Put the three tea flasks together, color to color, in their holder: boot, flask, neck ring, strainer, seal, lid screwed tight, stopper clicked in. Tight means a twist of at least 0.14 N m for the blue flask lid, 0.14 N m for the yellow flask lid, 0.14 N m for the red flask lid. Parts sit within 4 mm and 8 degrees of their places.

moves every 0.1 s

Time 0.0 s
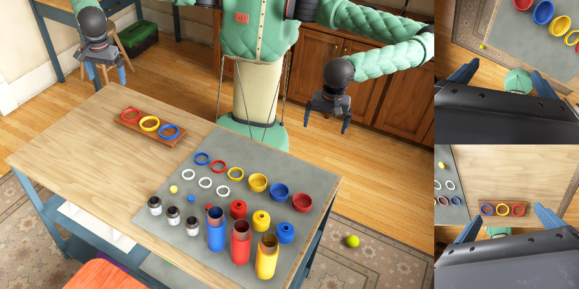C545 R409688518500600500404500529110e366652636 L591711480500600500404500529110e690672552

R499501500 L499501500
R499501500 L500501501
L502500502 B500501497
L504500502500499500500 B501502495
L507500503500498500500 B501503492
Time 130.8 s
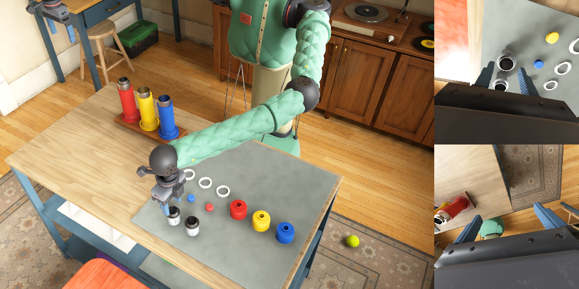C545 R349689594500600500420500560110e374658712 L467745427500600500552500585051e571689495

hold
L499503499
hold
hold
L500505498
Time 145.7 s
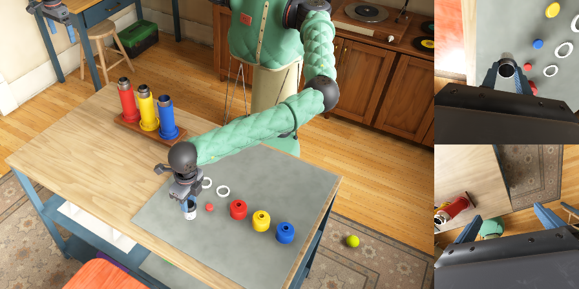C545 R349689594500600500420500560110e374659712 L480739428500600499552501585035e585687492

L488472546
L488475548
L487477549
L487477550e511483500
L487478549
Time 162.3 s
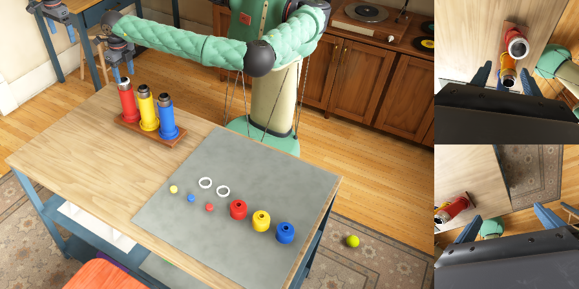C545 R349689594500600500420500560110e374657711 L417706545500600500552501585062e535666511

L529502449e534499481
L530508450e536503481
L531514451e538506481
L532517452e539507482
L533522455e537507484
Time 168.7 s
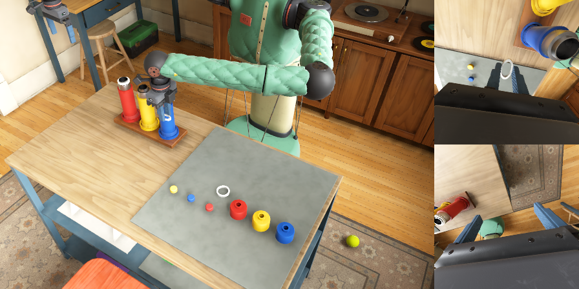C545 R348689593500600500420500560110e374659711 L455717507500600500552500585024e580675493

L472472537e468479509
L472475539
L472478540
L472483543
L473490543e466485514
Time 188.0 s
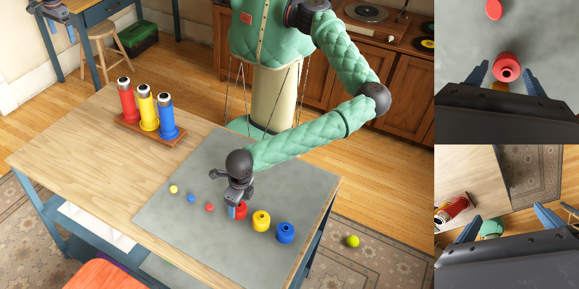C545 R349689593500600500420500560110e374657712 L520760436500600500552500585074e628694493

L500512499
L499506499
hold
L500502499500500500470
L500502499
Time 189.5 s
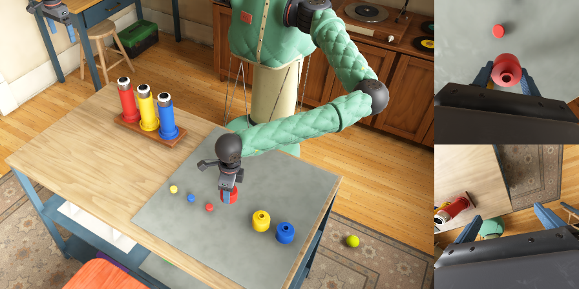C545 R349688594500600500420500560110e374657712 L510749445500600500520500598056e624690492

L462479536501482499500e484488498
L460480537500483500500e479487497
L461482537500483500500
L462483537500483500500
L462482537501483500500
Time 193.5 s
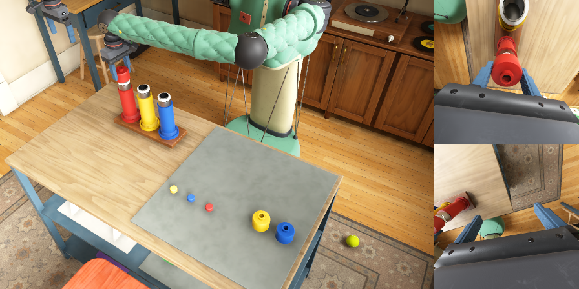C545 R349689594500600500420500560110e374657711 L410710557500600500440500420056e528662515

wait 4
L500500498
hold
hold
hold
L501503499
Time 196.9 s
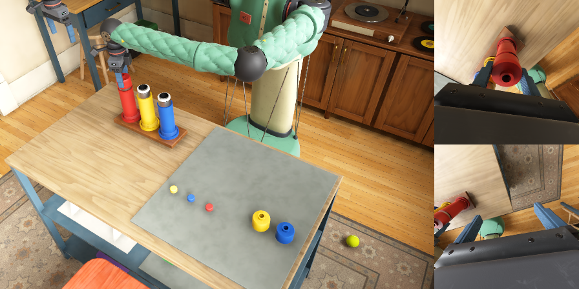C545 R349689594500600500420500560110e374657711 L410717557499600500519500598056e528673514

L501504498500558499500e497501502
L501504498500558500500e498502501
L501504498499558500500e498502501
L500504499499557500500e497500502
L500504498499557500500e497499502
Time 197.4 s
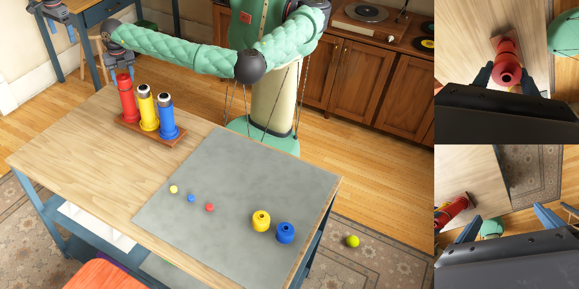C545 R349689594500600500420500560110e374657711 L410717557500600500594500535056e528675514

L500504498499558500500e497499502
L500504498500559500500e499500501
L500504498499558500500e497499502
L500503498499557500500e499501501
L500503498500559500500
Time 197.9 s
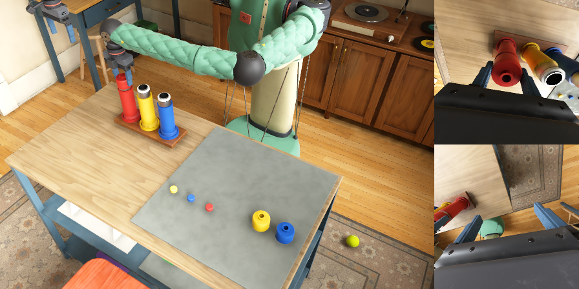C545 R349689593500600500420500560110e374657711 L410718557500600500577500437056e528677514

L500503498500558500500e499499501
L500503498500558500500
L501503498500558501500e498497501
L500503498500553501510
L500503498500536500500
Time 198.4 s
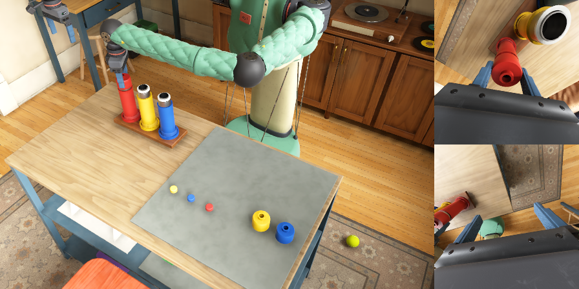C545 R349689594500600500420500560110e374657711 L410718557500600500490500401056e528678514

hold
hold
hold
hold
hold
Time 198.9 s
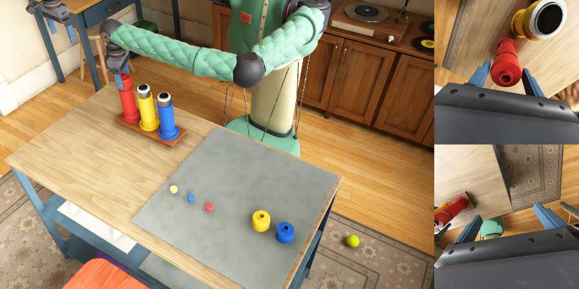C545 R349689593500600500420500560110e374657711 L410718557500600500485500401066e527679514

hold
L501501499500496500500
L501501499500477500500
L500501499500456500500e500492501
L500502499500445500500
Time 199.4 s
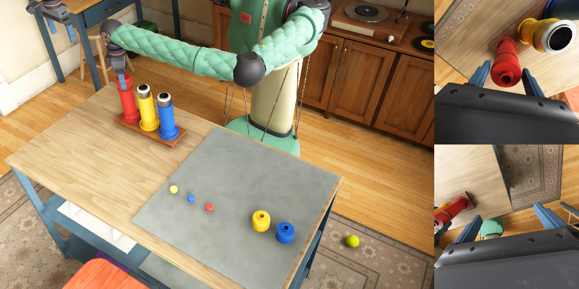C545 R349689594500600500420500560110e374657711 L410718557500600500517500401066e528678514

L500501499500444500500
L500502498500443500500e499495501
L500502498500443500500
L500501499500442500500e500491501
L500502499500443500500
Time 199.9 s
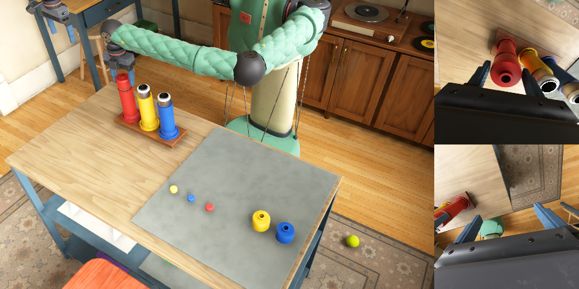C545 R349689593500600500420500560110e374657711 L410718557500600500596500474066e528677514

L500501498500442500500
L500502499500443500500e498492502
L500501499500442500500
L500501499500443500500
L500502499500443500500e498493502
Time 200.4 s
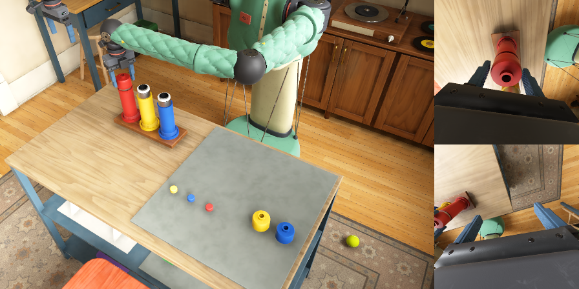C545 R349689594500600500420500560110e374657711 L410718557500600500572500569066e528676514

L500502498500443500500
L500501498501443500500e498490502
L500502498501442500500
L500501499500442500500
L500502499500442500500e499490502
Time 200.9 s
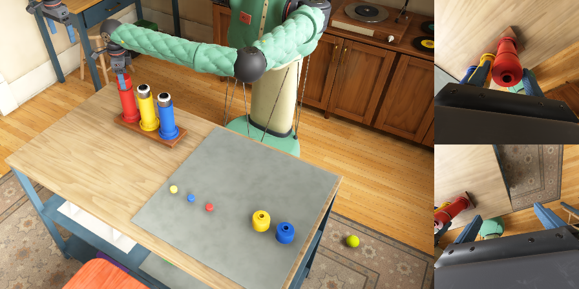C545 R349689593500600500420500560110e374657711 L410718557500600500477500597066e528673514

L500501499500442500500
L500501498500443500500
L500502499500443500500e499492502
L500502498500442500500
L500501499500443500500e500489502
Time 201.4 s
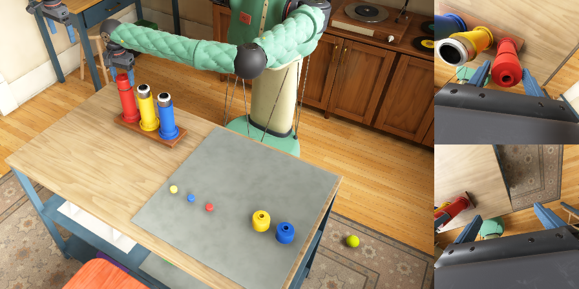C545 R349689593500600500420500560110e374657711 L410718557501600500404501530066e528670514

L500501499500442500500
L500501499500443501500e499489502
L500502498500442501500
L501502498500442500500e500488502
L501502499501447500500
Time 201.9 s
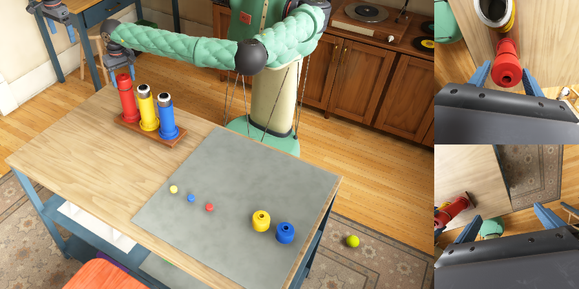C545 R349689594500600500420500560110e374657711 L410718557500600500419500441066e529667514

L500501499500466500500
L500502498500487500500
hold
L500501498500500500478
hold
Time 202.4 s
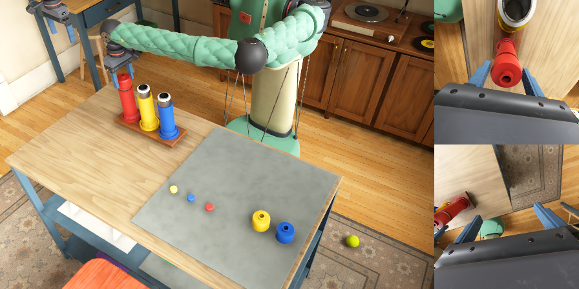C545 R349689593500600500420500560110e374657711 L410718557500600500441500419064e529666514

hold
L500502499
hold
hold
L500503499501508500500
L500504499501518500500e499498501
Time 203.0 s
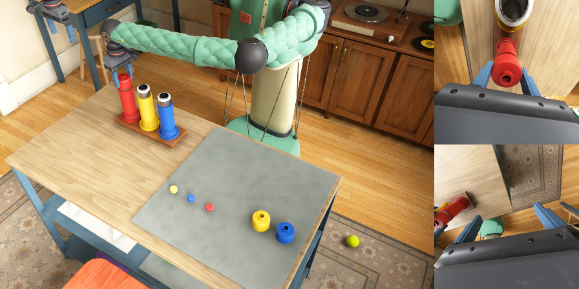C545 R349689594500600500420500560110e374657711 L410718557500600500438500422056e529666514

L500505499501534500500e499499501
L500505499501548500500e498502501
L500504499501556500500e499505500
L500504499501556500500e498506500
L500504499501557500500e498507500
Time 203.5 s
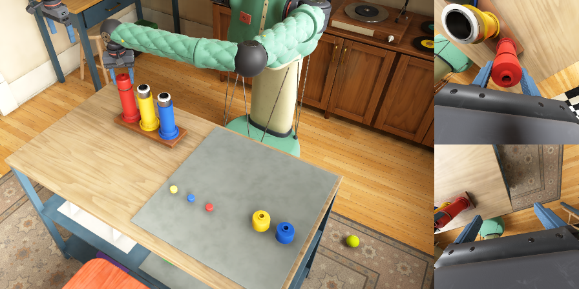C545 R349689593500600500420500560110e374657711 L410718557500600499400500500056e529668514

L500504499501557499500e498505501
L501504499501558499500e498504501
L501504499500557499500e498504501
L501504499500557499500e498504501
L501504499500557499500e496503502
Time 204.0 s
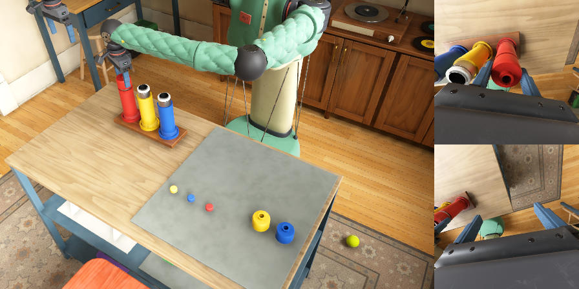C545 R349689594500600500420500560110e374657711 L410718557499600500448500585056e528672514

L501504498500558499500e497500502
L501504498500557499500e497501502
L501504498500557499500e497501502
L501503498499556499500e497501502
L501503498499557499500
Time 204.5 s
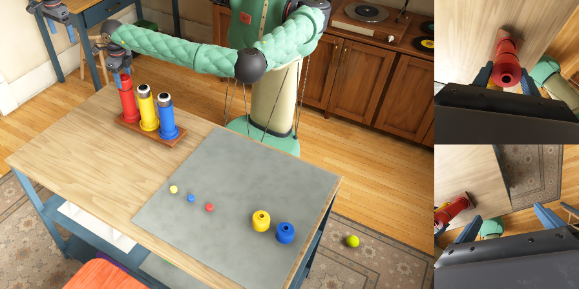C545 R349689594500600500420500560110e374657711 L410718557499600501536500593056e528674513

L500503498499557499500e498499502
L500503498499557500500
L500503498499557500500
L500503498499556500500e497499502
L500503498500555500500
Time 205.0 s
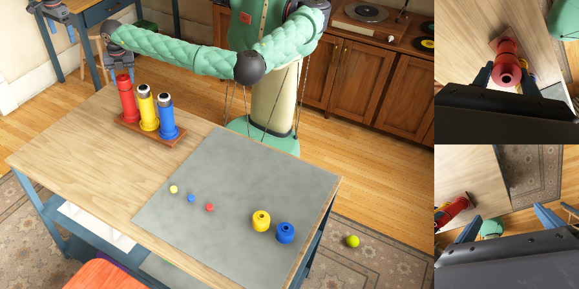C545 R349689594500600500420500560110e374657711 L410718557500600500600500509056e528677514

L500503498500557500500e499498501
L500503498500556500500
L500503498500556500500e499499501
L500503498500557501500
L500503498500556501500e499496501
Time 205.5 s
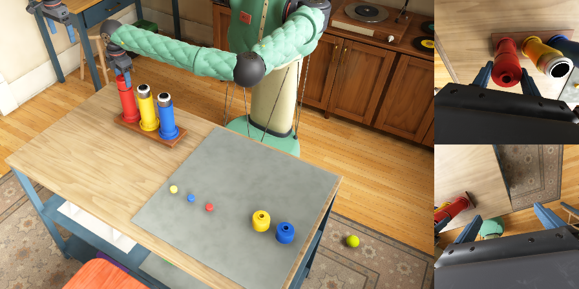C545 R349689594500600500420500560110e374657711 L410718557500600501560500420056e528678514

L500502498500557500500
L500502498500556500500
L500502498500552500510e499498501
L500502498500533501500
hold
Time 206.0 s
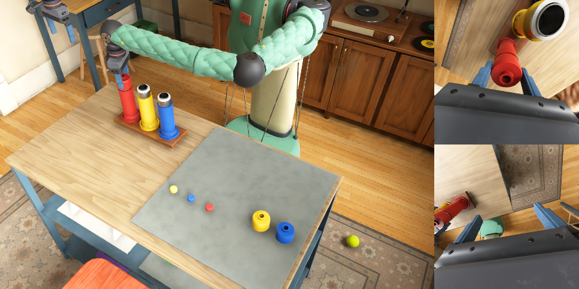C545 R349689593500600500420500560110e374657711 L410719557500600500484500401066e528679514

L500502499500502500500
L500502499500496500500
L500502499500477500500
L500501498500457500500
L500501499500445500500e497494502
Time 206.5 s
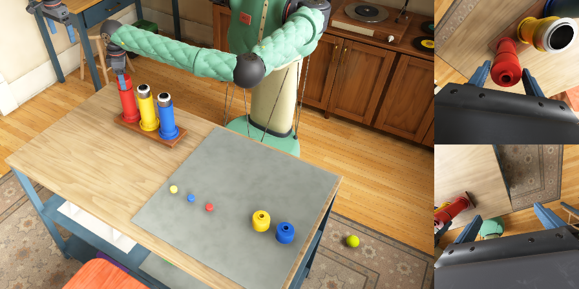C545 R349689594500600500420500560110e374657711 L410719557500600500525500403066e528679514

L500501499500443500500
L500502499500444500500e500491501
L500503498500444500500
L500501498500443500500
L500500499500443500500e500492501
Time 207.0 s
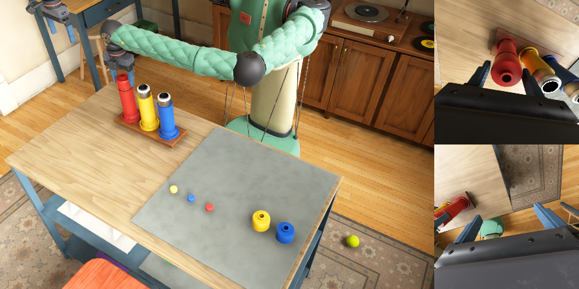C545 R349689593500600500420500560110e374657711 L410719557500600500595500470066e528678514

L500501499500442500500
L500501499500443500500
L500502499500444500500e500494501
L500502498500446500500
L500501498500467500500
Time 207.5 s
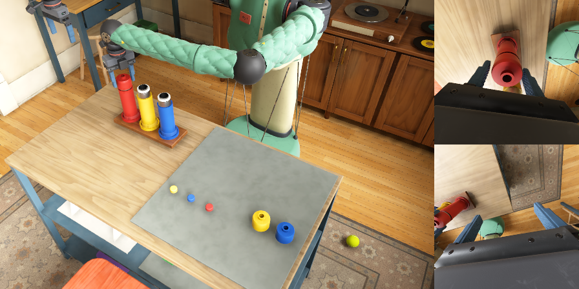C545 R349689594500600500420500560110e374657711 L410719557500600499578500563066e528676514

L501502499501488500500
L500502499501498500500
L500502498500500500478
hold
hold
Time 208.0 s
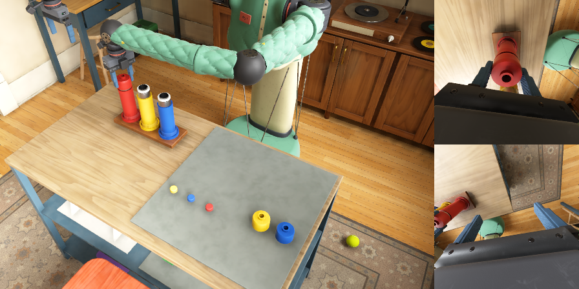C545 R349689593500600500420500560110e374657711 L410719557500600500575500566057e528676514

hold
L500503499501501500500
L500507499501508500500
L500511499500517500500e499499501
L500512499500529499500e497500502
L500512498501537499500e498504501
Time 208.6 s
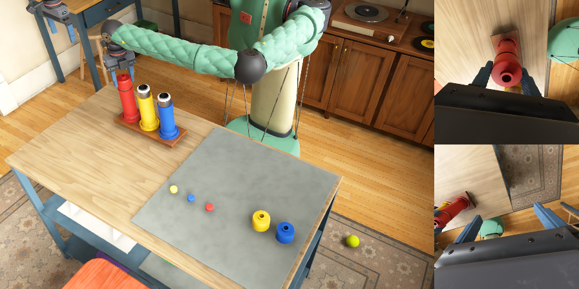C545 R349688594500600500420500560110e374657711 L410719557499600499588501548057e528676514

L500512498501537499500e498503501
L500512498500533499500
L500512499500529500500
L500512498500528500500
L500512498500528500500
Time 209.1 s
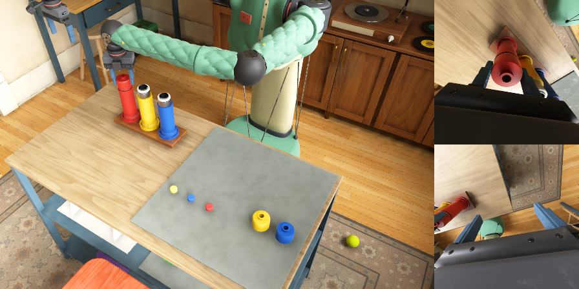C545 R349689594500600500420500560110e374657711 L410719557500600500600500492057e528677514

L500512498500529499500e499499501
L500512498500529499500
L500512498500528500500
L500511499500521500500
L500501498500493500500
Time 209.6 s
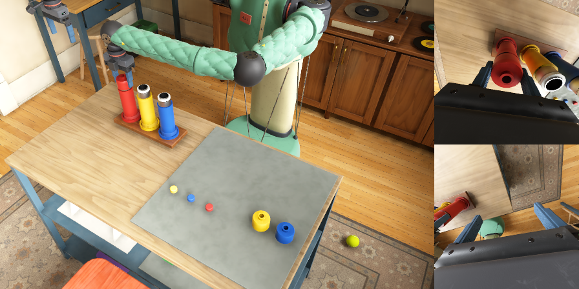C545 R349689594500600500420500560110e374657711 L410719557500600500586500450056e528678514

hold
hold
hold
R501501499
hold
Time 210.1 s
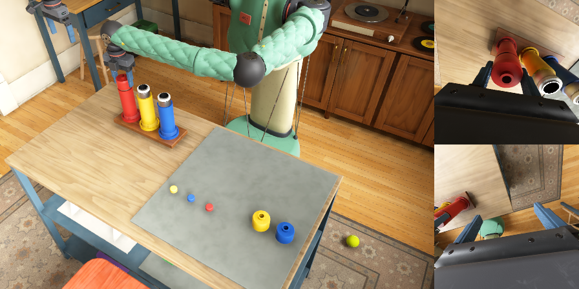C545 R349689594500600500420500560110e374657711 L410719557500600500592500461056e528678513

hold
L500501499500500499514
hold
hold
hold
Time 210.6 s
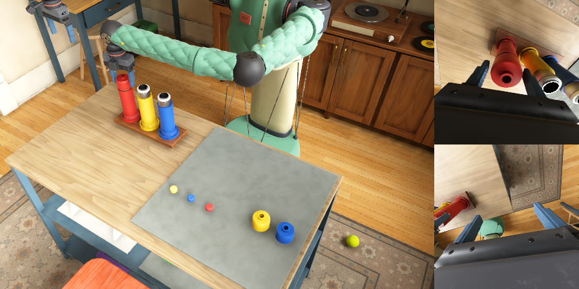C545 R349689594500600500420500560110e374657711 L410719557500600500592500461070e528678514

L500499498
L500494498
L500486498500499500500e500484502
L501474498500497500500
L504466494500495500504
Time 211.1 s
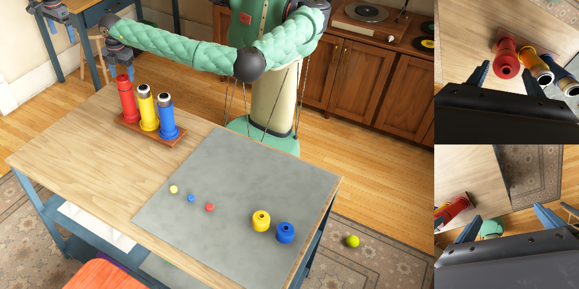C545 R349689593500600500420500560110e374657711 L410711557500600500593500463070e528674514

L510466486500494500500
L519476476501494500500
L528487465501493500500e529490483
L534500458500492500500e537495479
L537508454500492500500e543500477
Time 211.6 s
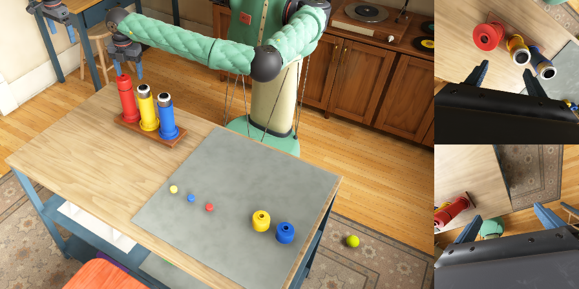C545 R349689593500600500420500560110e374657711 L424702541500600500597500475074e540669507

L538513456500492500500e544504478
L536514458500491500500e541505481
L538515457500490499500e543506482
L537516458501490499500e543507484
L538517457500490500500e545507485
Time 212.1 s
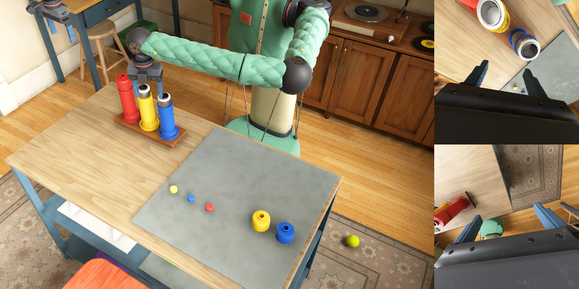C545 R349689594500600500420500560110e374657712 L443709520500600500600500492074e563673497

L538516458500490500500e545505487
L538515458500490500500e543505489
L538515459500489499500e542504491
L539516458500489499500e544506492
L539515458500489500500e543503494
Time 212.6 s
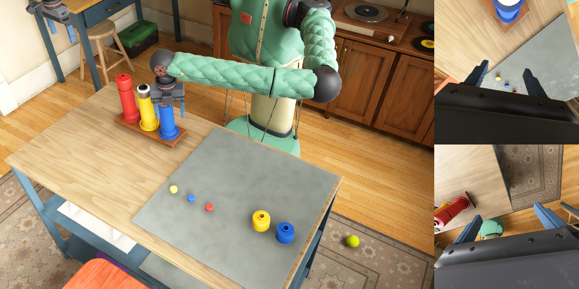C545 R349689594500600500420500560110e374657712 L462715501500600500600500509074e585678492

L539514458500489500500e545504495
L539513458500488500500e542503497
Re501498507 L539512459500488500500e541502497
L539514459500489500500e539505499
L539511458500489500500e539502500
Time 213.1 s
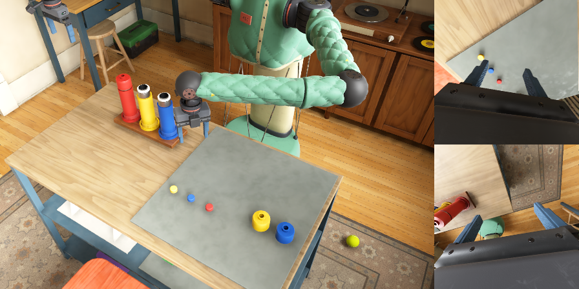C545 R349689593500600500420500560110e374657712 L485722478500600500595500531074e606681491

L540513459500489500500e538503502
L540512458500488500500e539500503
L539513458500488500500
L538511459500489500500
L539514459500489499500
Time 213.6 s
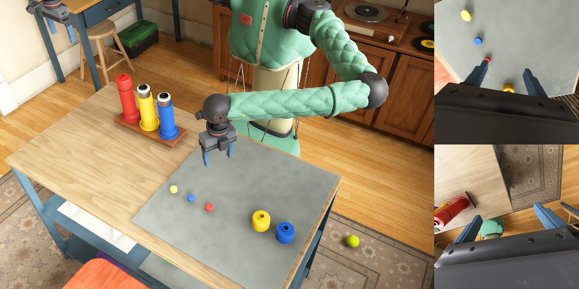C545 R349689593500600500420500560110e374658712 L506727458500600500586500550074e622684492

L540515458500489499500e531501505
L539515458500489500500e529500505
L538517459500490500500e527502505
L538520458500489500500e525505505
L536522460500490500500e522505505
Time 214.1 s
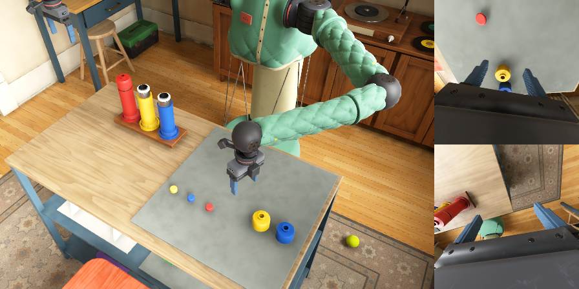C545 R349689594500600500420500560110e374657712 L526735437500600500575500566074e634686494

L533523462500490500500e520504505
L527523468500491500500
L520523477499491500500
L513521485499492500500
L507516491500492500500
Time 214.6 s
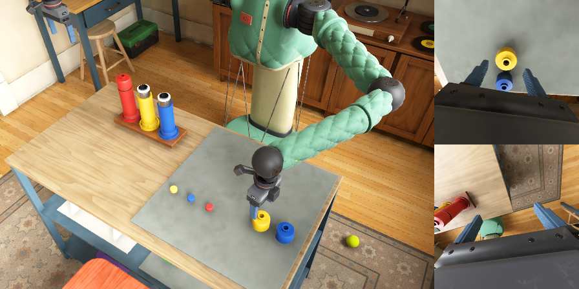C545 R349689593500600500420500560110e374658712 L538746425500600500563500577074e638690495

L502513496500493499500
L500510498500493499500
L499507499500493500500
L499505499500494500500
L499504499500496500500
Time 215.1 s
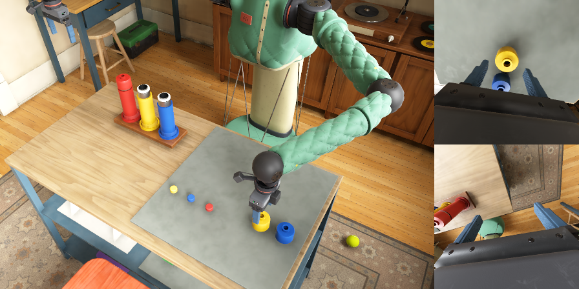C545 R349689593500600500420500560110e374658712 L538749424500600500554500584074e638692495

hold
L500502499500499500500
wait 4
L499502499
hold
L499502500
hold
L499502499
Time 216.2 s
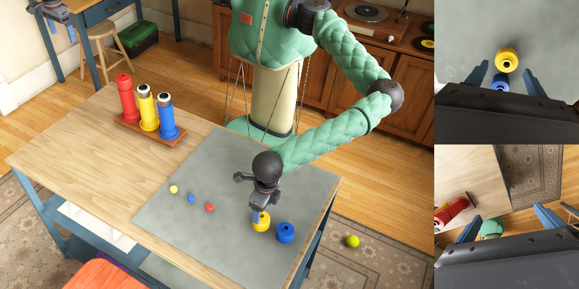C545 R349689593500600500420500560110e374658712 L538749424500600500552500585074e638692495

hold
L499505499
L500508499
L500515499
L500522499
L499526499e506504502
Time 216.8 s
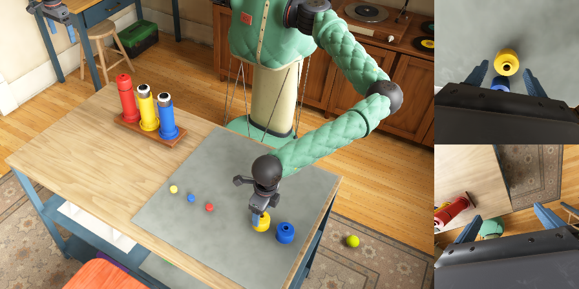C545 R349689593500600500420500560110e374658712 L538754424500600500553500585074e638694496

L499526499e506503502
L500520499
L500515499
L500508499
hold
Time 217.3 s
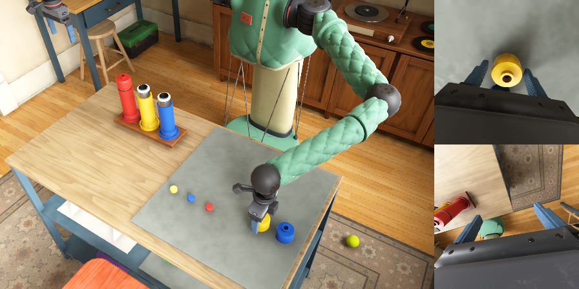C545 R349689593500600500420500560110e374658712 L538762424500600500553500585074e637697496

hold
L499501499500500500470
hold
hold
hold
